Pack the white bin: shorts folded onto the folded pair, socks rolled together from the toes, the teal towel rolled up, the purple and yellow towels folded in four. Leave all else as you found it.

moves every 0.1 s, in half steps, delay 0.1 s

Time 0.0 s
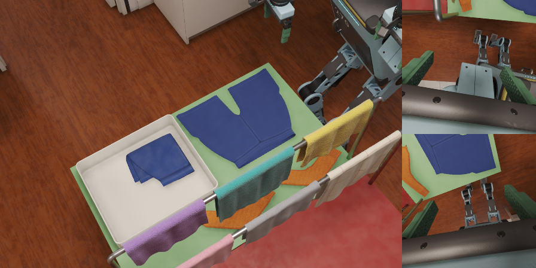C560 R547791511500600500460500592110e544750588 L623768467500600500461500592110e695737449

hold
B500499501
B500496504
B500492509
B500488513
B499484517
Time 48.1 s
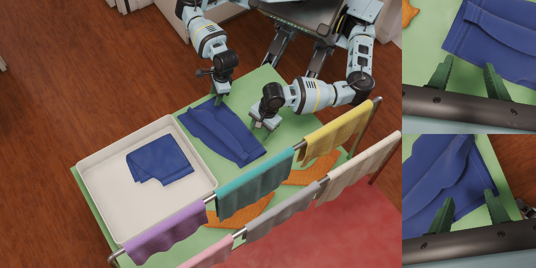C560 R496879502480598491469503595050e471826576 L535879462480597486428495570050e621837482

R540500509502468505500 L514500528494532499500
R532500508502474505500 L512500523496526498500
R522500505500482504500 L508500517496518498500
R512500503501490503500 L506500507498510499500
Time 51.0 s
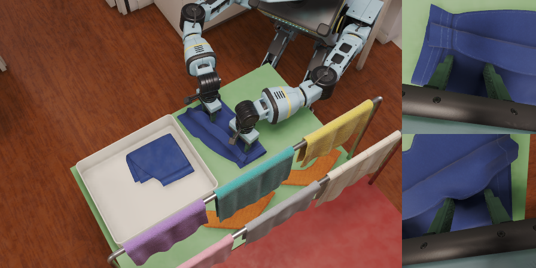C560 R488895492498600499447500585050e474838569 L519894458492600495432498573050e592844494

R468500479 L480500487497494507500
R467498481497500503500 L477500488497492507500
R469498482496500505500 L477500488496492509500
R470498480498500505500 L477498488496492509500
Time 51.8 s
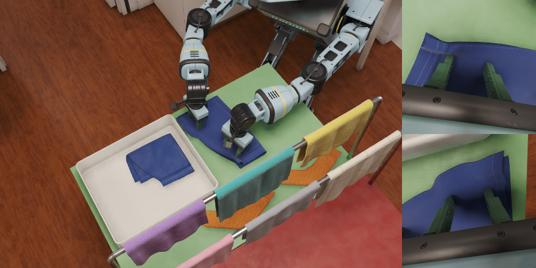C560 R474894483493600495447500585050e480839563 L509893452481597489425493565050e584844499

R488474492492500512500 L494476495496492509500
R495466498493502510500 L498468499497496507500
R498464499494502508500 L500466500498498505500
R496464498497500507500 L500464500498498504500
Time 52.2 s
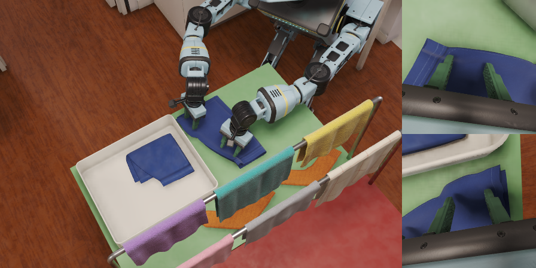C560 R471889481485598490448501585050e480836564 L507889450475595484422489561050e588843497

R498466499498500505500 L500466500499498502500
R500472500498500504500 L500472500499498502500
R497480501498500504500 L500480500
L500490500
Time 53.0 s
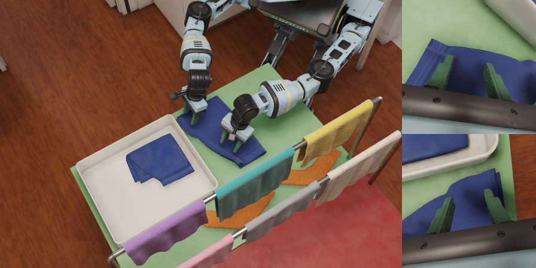C560 R471881481480597487448500585050e480832565 L507880450473595483421488560050e589838497

R505492548504490495500
R506488575505486494500
R510486594508482493500e436478579
R511482603509480491500
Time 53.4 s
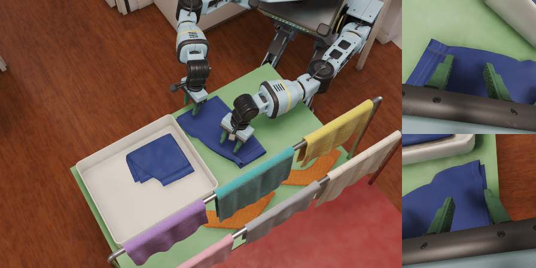C560 R472878493483598488441500581050e471830574 L507880450473595483421488560050e589838497

R511482603509480491500
R511484603509480491500
R511484603510478492500
R511482603510478492500
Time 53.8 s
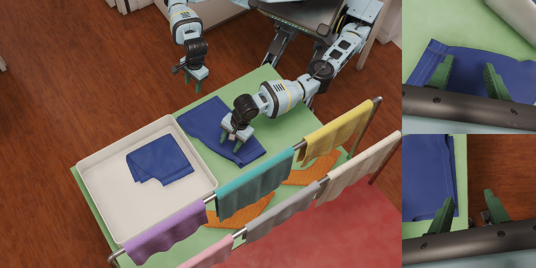C560 R474874516490599491429499570050e459827593 L507880450473595483421488560050e589838496

R511482603509480491500e472496582
R510480605509480491500
R510482601510480492500
R507484582508484493500
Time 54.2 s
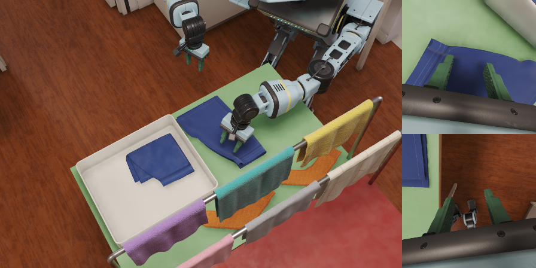C560 R475870539497600496419500558050e452827611 L507880450473595483421488560050e589838496

R505490557505488494500
R504494530
R502498510503498499500
hold
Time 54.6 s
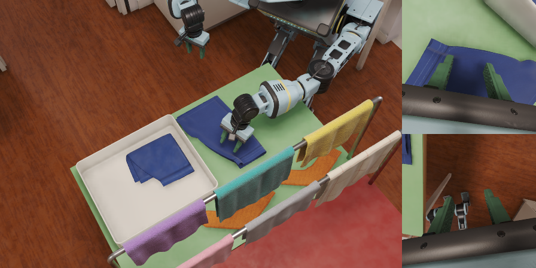C560 R476868549500600499415501552050e450828621 L507880450473595483421488560050e589838496

hold
hold
L499500502501500503500
L497500503503498503500
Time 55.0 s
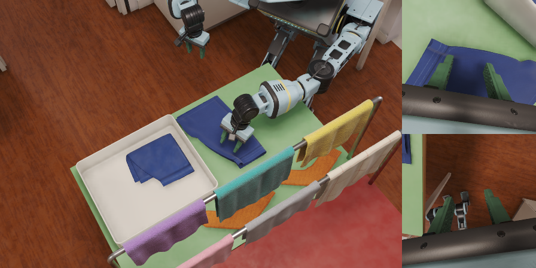C560 R476868549500600500415500552050e450828621 L507880450473595483421488560050e589838496

L493500506505498504500
L489498510506498507500
L488496512508496510500e507494494
L485494515511496514500e510494493
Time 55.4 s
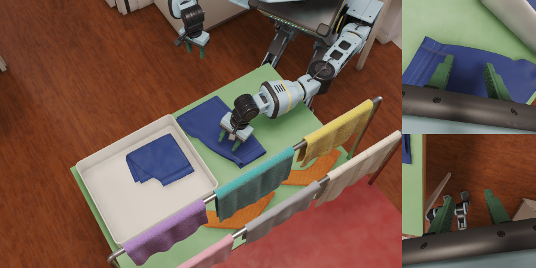C560 R476868549500600500415500552050e450828621 L505880452468594486421482558050e590839496

L481490518514496517500e509498491
L477490522516494518500e512500492
L474486523520492520500e511500494
L473480525523490521500e513498495
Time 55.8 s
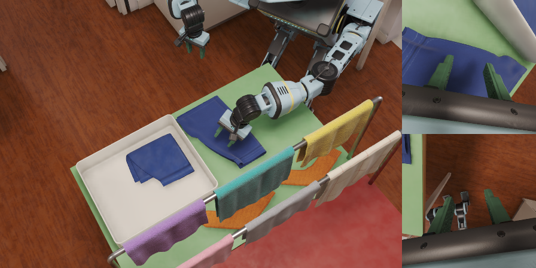C560 R476868549500600500415500552050e450828621 L501878457457590495422466552050e592838495

L472478529527488523500e514500493
L470474533528488526500e514496489
L471468531532486527500e521498487
L473460532536484527500e517498488
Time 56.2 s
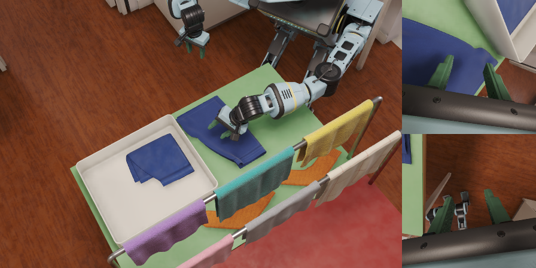C560 R476868549500600500415500552050e450828621 L494872463441580508426443535050e595838493

L473458532541484527500e516502490
L474452528542482528500e523500488
L477448527545482527500e523500488
L481438522549480527500e521500487
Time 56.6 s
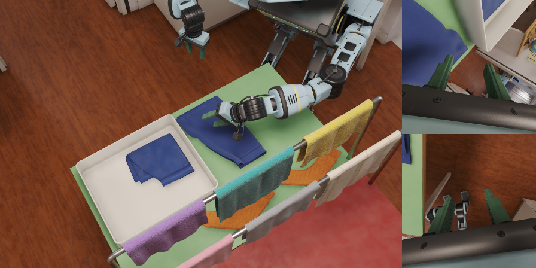C560 R476868549500600500415500552050e450828621 L488862470424562521437422504050e599837490

L486436518557478525500e521498487
L489436510559478524500e523500488
L492432503562478523500e523502488
L498432495565476521500e525500487
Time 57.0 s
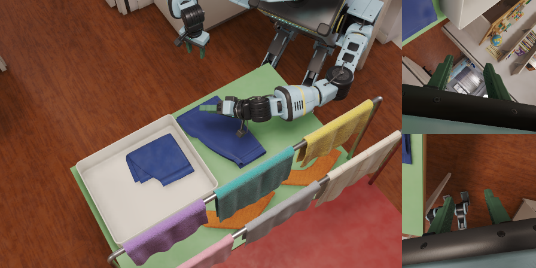C560 R476868549500600499415500552050e450828621 L485848473411535528456420460050e604837488

L503434488568476520500e530500487
L506438481571476519500e527498488
L510444472574476516500e529502489
L514448465577476515500e531504490
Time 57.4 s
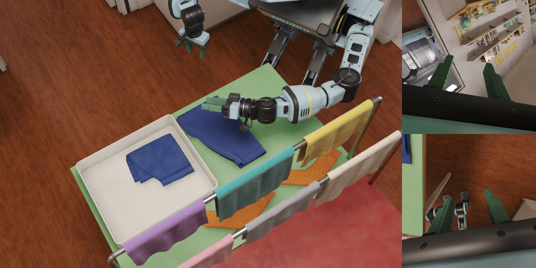C560 R476868549500600500415500552050e450828621 L486834469403508522477449417050e610836486

L518458455578476511500e528500491
L522464451581476510500e530496492
L525472450585474510500e530496492
L527482449589470507500
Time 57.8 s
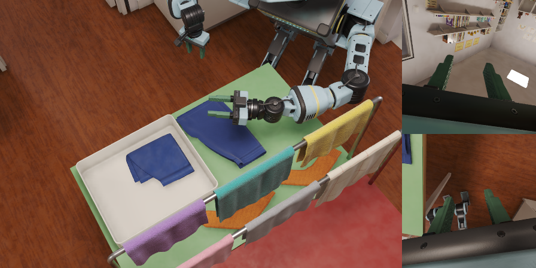C560 R476868549500600500415500552050e450828621 L491825459400491503497507400050e617836484

L531490455590470505500
L533506465587470502500
L535518476582470498500e530488496
L537530486578472493500e528490497
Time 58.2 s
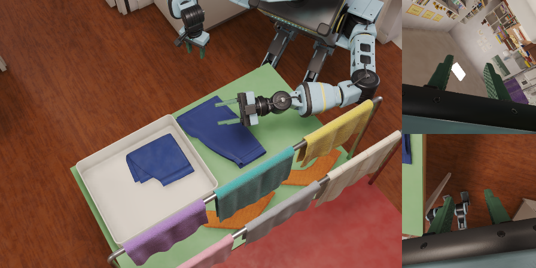C560 R476868549500600500415500552050e450828621 L498824450403497475516568429050e624834482

L541542497577474491500
L546550510574474487500
L549560522571474484500
L553562533565474481500
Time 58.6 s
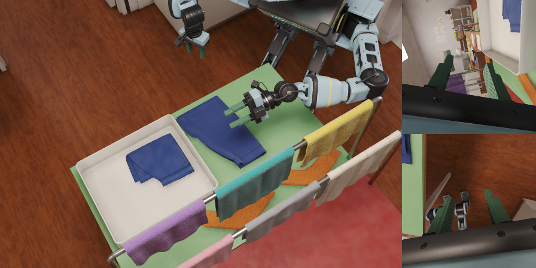C560 R476868549500600500415500552050e450828621 L507834451411524461532593483050e631833482

L560564542563476478500
L566562549560478474500
L569560557554478472500
L573558561549478469500
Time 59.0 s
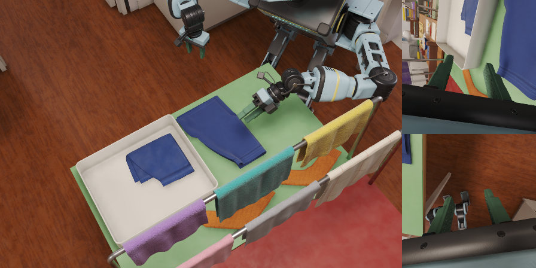C560 R476868549500600500415500552050e450828621 L521848461425556465546582533050e637831482

L574554564544478470500
L579546564540480470500
L581540565536482468500
L580534560531484466500
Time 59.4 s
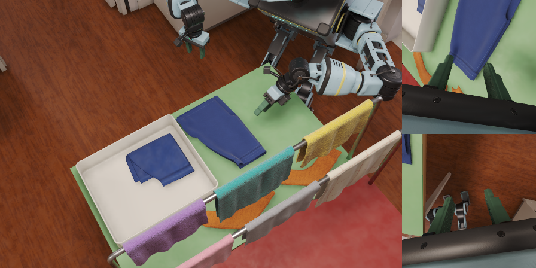C560 R476868549500600500415500552050e450828621 L539860476445581477554555564050e643830482

L579528558526486468500
L577522554523488469500
L573518548520488470500
L569512542515490472500
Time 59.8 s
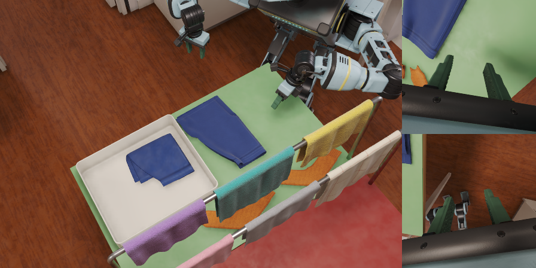C560 R476868549500600500415500552050e450828621 L556866489469594489556527578050e647828483

L564508538511492474500
L557506534511494476500
L551504527510494478500
L543502522506494481500e504504500
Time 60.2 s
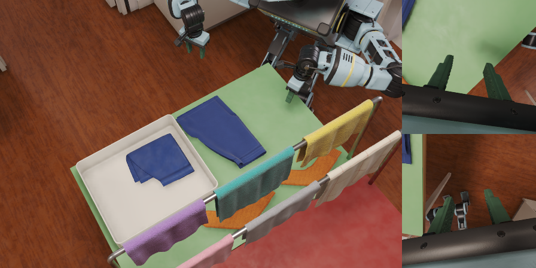C560 R476868549500600500415500552050e450828621 L570867497488599497554509583050e651827484

L536502518505496485500
L528500515503498488500
L520498509501498492500
L511500505
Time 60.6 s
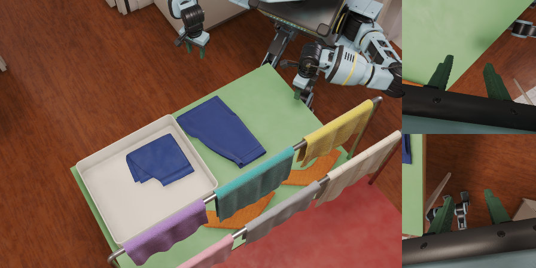C560 R476868549500600500415500552050e450828621 L578868501498600499552501585050e652828484

L505500502501500498500
hold
hold
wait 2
R505500498499500497500
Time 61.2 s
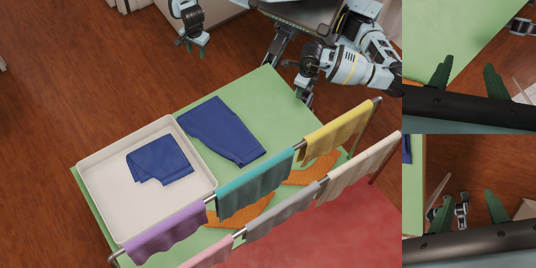C560 R476868549500600500415500552050e450828621 L579868501500600500552500585050e652827484

R511502496498500495500
R517504492497502492500e501498498
R524504491496502489500e501494503
R532502488493502486500
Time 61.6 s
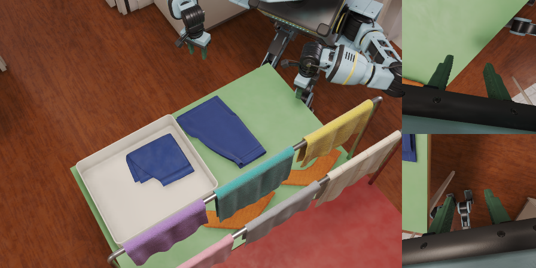C560 R479868548505600498415505553050e450828621 L579868501500600500552500585050e652827484

R539500487492504483500
R546500486492504479500e499506497
R551500484492506474500e499502502
R557496482491508472500e500502500
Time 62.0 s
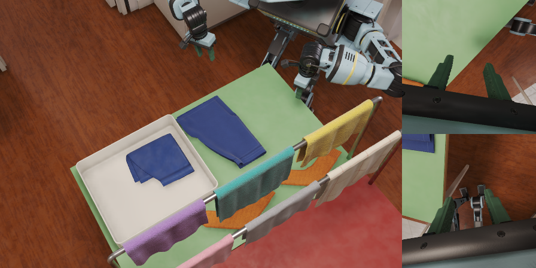C560 R488868545519598492418520554050e450828621 L579868501500600500552500585050e652827484

R564492480490508469500e500502500
R568486480491510465500e499506497
R571480479493512462500e497506501
R573476478493514457500e498508499
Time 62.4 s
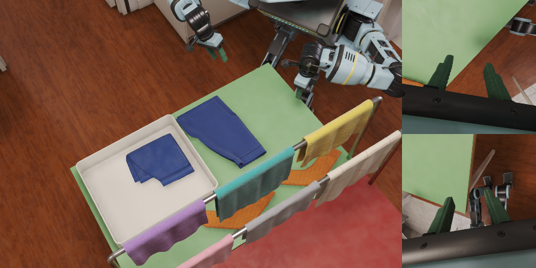C560 R503866541541590484430543558050e450829620 L579867501500600500552500585050e652827484

R573468478494518456500e499510497 L500502500
R572460477497520453500e499508497
R568454476499522449500e500504500
R564448474500524447500e499510497
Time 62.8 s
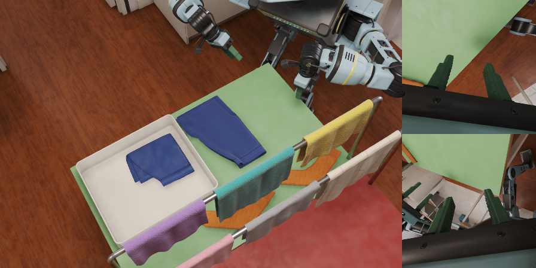C560 R519859536566570474457564564050e450830620 L579868501500600500552500585050e652827484

R557442471503526444500e497510501
R549438469508528442500e497508501
R539438467511530441500e498510499
R527436464513532442500e498508499
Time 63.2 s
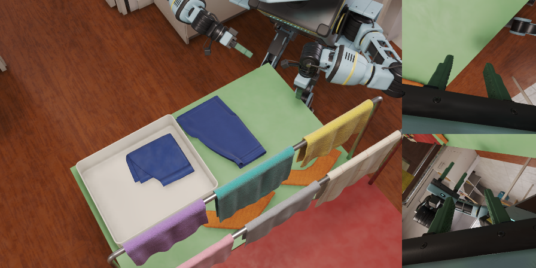C560 R531846529583540461500570571050e450832619 L579868501500600500552500585050e652828484

R514440460518536440500e498510499
R501444459521536439500e499512497
R487454457523538440500e499514497
R475464454527540440500
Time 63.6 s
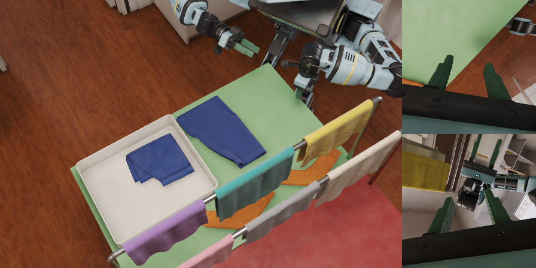C560 R534833521581509442548548574050e449833619 L579868501500600500552500585050e652828484

R464476453531540441500
R455490454533542440500
R446502454537544442500
R439516460540544441500e500506496
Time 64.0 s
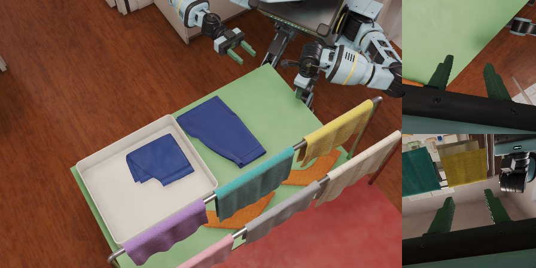C560 R525828510559494419581500559050e449836618 L579868501500600500552500585050e652828484

R435528464542544440500e497514492
R431542469546546442500e500508491
R433552479549546441500
R439558490550546442500
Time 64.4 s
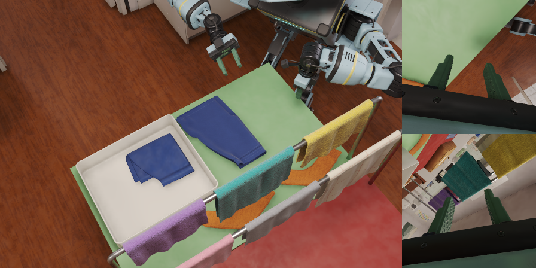C560 R511835502528505404582447521050e449837617 L579868501500600500552500585050e652827484

R444564499550546443500
R452562509548546447500
R463560519549544450500
R472556527547542453500
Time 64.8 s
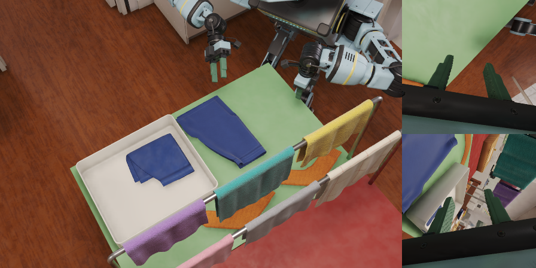C560 R499849503503535407550419471050e450835615 L579868501500600500552500585050e652827484

R480554535545542459500
R487550543543540462500
R494544548542536466500e504498486
R500538553543534469500
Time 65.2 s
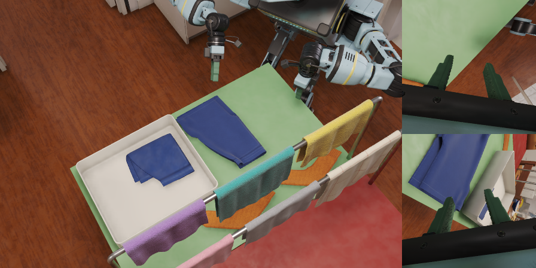C560 R495860511493565425510425434050e451833613 L579868501500600500552500585050e652827484

R506534555541532472500
R508524556538530478500
R510520557538528480500
R511514558536526483500
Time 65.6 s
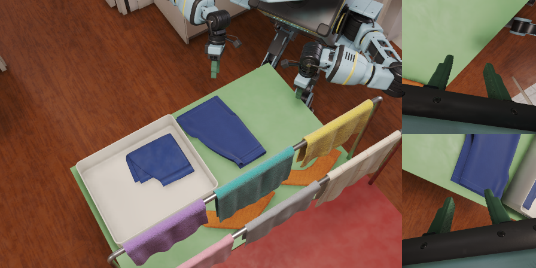C560 R496867523494586450478450416050e451832610 L579868501500600500552500585050e652827484

R512510556534522487500
R514504552533520491500
R511500549530518492500
R511498544526514492500
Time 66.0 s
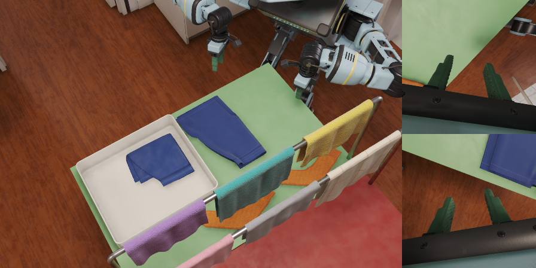C560 R499869535496597474460475412050e452829608 L579868501500600500552500585050e652827484

R510496542523512493500
R508496536521510496500e501502492
R507496529519508497500
R506496525514506498500
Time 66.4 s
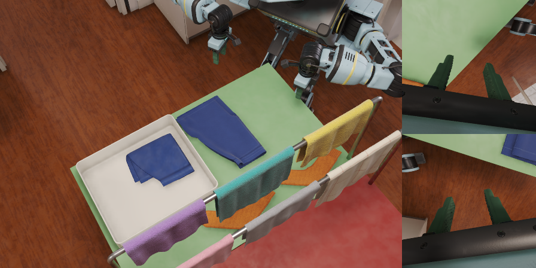C560 R501869544499600491451492413050e453828607 L579868501500600500552500585050e652827484

R504494520512506499500
R502496514509504500500
R501498507504502500500
R500500504
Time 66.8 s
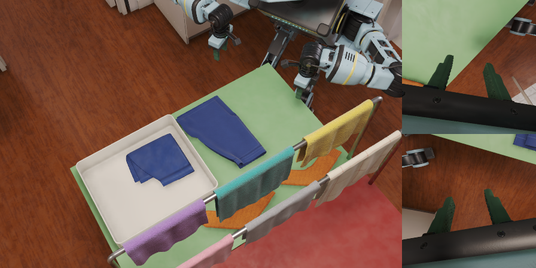C560 R502868548500600499448499415050e453828606 L579868501500600500552500585050e652827484

hold
R500500500
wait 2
B500499501
B500497504
B501494509
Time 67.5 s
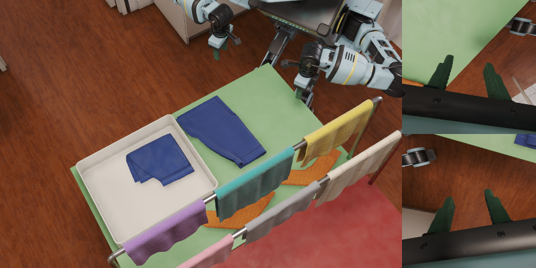C560 R502868548500600500448500415050e453828607 L579868501500600500552500585050e652827484

B501490513
B502486517
B502483521
B502481524
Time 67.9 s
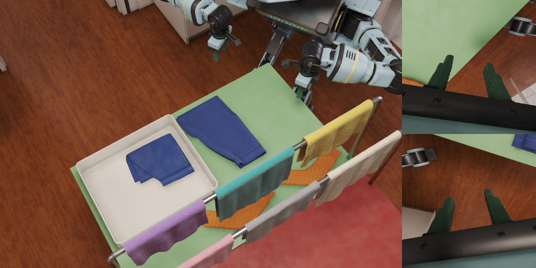C560 R501868546500600500451500413050e450828603 L580868502500600500549500587050e654827488

B503479528
B503476531
B504473534
B504471537
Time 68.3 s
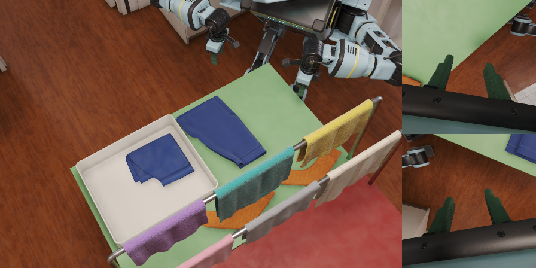C560 R499868542500600500459500409050e443828594 L581868505500600500541500591050e656827497

B504469540
B505468542
B505466544
B505464546
